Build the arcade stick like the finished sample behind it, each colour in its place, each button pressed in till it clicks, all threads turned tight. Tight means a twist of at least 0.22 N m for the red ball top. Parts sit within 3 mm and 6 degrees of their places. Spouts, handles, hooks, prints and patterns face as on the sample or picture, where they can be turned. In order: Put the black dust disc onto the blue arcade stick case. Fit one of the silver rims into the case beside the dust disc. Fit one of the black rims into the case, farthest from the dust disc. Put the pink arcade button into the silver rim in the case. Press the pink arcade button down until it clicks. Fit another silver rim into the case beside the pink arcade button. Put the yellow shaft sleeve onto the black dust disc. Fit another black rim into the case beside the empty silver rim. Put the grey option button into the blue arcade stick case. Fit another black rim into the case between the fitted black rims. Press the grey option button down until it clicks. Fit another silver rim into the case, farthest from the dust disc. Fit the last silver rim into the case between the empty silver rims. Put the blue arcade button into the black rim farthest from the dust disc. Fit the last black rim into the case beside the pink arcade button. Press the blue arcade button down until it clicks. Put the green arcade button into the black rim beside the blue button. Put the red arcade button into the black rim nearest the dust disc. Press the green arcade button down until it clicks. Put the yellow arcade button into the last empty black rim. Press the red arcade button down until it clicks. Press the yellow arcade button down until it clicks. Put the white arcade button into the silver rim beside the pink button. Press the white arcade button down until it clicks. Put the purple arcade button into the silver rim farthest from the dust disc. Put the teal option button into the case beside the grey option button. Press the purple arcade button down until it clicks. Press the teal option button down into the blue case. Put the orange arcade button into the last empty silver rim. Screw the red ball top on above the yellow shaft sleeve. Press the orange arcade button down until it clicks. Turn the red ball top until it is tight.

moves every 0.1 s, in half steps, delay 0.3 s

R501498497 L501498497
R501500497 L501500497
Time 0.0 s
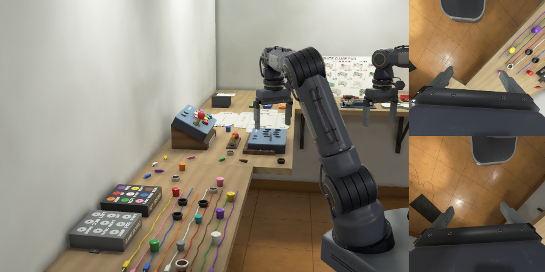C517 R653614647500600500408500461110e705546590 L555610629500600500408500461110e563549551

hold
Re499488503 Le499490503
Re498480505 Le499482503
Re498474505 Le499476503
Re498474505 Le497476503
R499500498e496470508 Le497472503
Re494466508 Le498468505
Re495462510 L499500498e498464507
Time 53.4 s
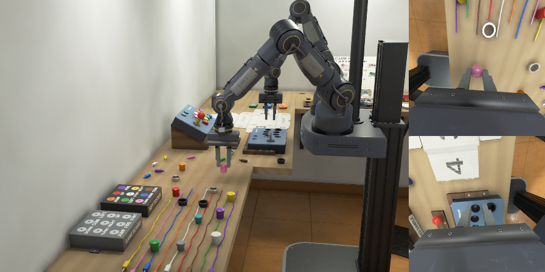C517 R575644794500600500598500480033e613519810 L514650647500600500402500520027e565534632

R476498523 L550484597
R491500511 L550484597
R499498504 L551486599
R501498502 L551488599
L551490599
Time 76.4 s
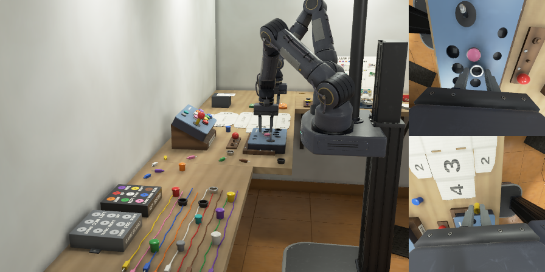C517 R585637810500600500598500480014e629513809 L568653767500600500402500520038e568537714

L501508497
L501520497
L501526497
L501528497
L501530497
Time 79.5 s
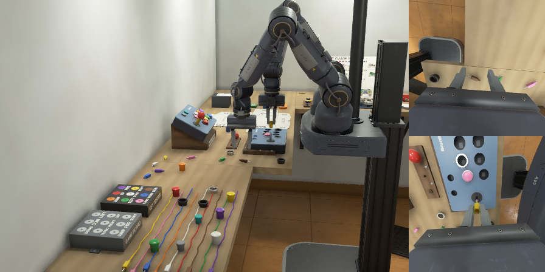C517 R570636738500600500598500479014e593519785 L532647683500600500402500520051e565525651

L460504402
L459504400
L459506400
L459508400
L457508401
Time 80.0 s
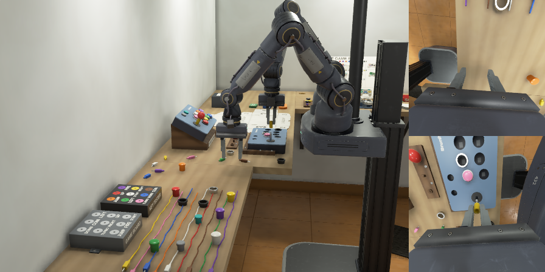C517 R570636738500600500598500479014e593519785 L521648656500600500402500520051e567529637

L457508399
L459508400
L459510400
L460510402
L460510402
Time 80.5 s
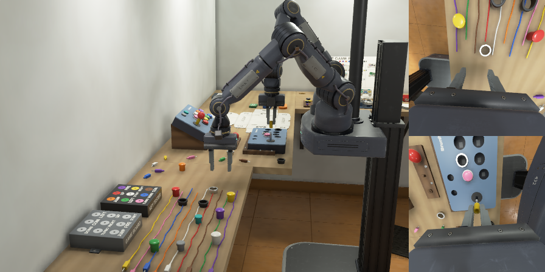C517 R570636738500600500598500479014e593519785 L509650630501600500402500520051e567537626

L460510404
L464510413
L472508431
L480506448
L488502470
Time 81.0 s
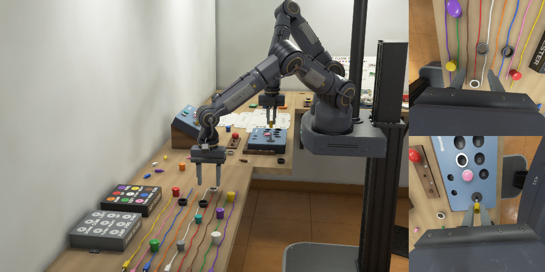C517 R570636738500600500598500479014e593519785 L499654604501600500402501520051e563550618

L495500487
hold
hold
hold
hold
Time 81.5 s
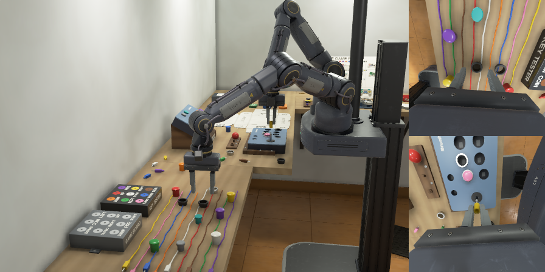C517 R570636738500600500598500479014e593519785 L494655594500600500402500520051e560559615

hold
R503500503 L501496504
L502496506
hold
L503498501
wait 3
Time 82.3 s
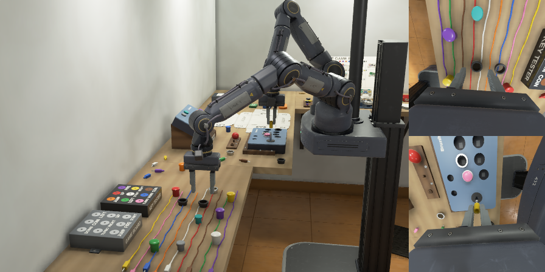C517 R570636739500600500598500479014e593519785 L494655595500600500402500520051e560559616

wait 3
R503502501 L503510503
R501508502500498500500 L504524505
R501512502 L504538505
R501514502 L503540503
R503514501 L503532503
R503514501 L503518501501500502460
R503512501 L503504501499502503460
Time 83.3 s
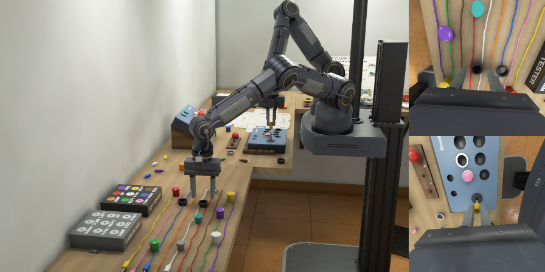C517 R570638739500600500598500480014e592519784 L494661595500600500402500520051e559562615

R503512501 L503500501498502501460
R503510501 L501496502500500500460
R503510501 L501498502500500500467
R503510501 L503498501500500500500
R503512501
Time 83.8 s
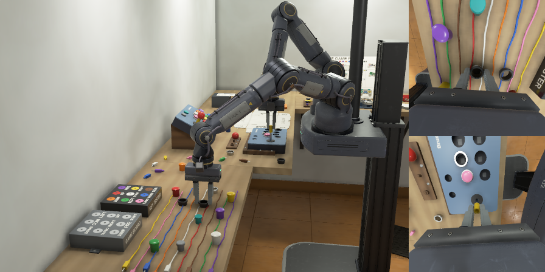C517 R570642739500600500598500480014e589521783 L495665595500600500402500521033e559564615

R503514501
R503514501
R501514502
R501516502
R503518501
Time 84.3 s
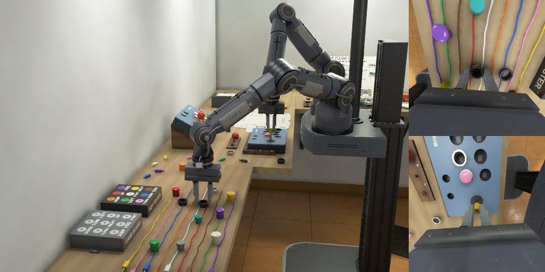C517 R570645739500600500598500480014e587522781 L495665595500600500402500521032e559564615

R503518501
R503518501
R503514501
R503508501
hold
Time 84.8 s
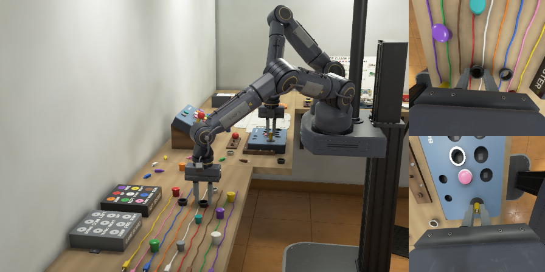C517 R570650739500600500598500480014e584524778 L495665595500600500402500521032e559564615

hold
R503502501500500500510
hold
hold
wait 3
R503490501 L503490501
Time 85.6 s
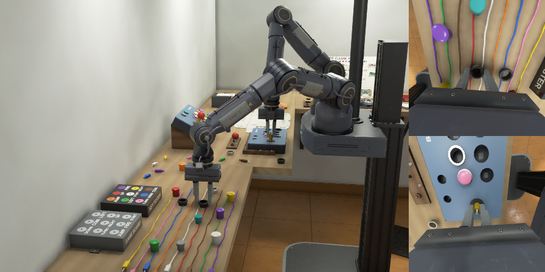C517 R570651739500600500598500480014e583525777 L495665595500600500402500521032e559564615

R503478501 L503478501
R503460508 L504460507
R501446515 L508448516
R498446537500500500526 L519448536
R495462565 L532462561
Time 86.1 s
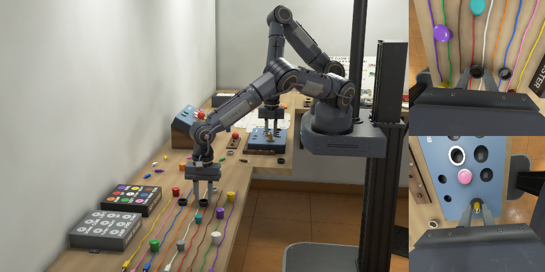C517 R570650739500600500598500480024e584524778 L495663595500600500402500521032e559563615

R493478589 L543478581
R492486604 L547484594
R490488611 L550484597e520446523
R490492613 L551484599
R490494618 L554484602
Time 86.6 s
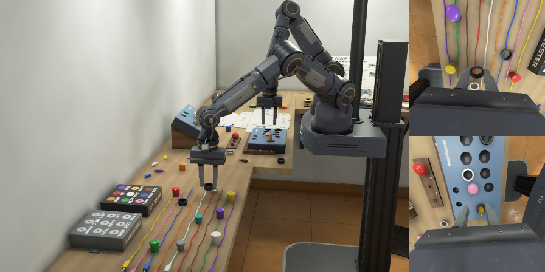C517 R569639751500600500598500480045e596519792 L500653607499600500402500521032e564549618

R489500614 L554486600
R489502616 L552486603
R489506616 L552486603
R490508613 L552486601
R490512605 L551486599
